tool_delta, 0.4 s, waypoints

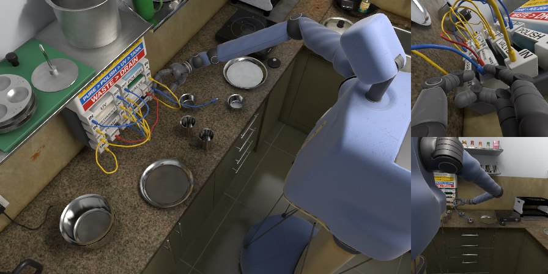R -240 1314 1163, -77 8 -63, -41 -82 40, 0, tips 0 -21 170, 15 17 174, -15 -25 119. Base. Camera 1502, 0 83 55, 100 0 0

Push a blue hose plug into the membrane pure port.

R501501500500500500506t500501500i500525505m500499500 B500500500
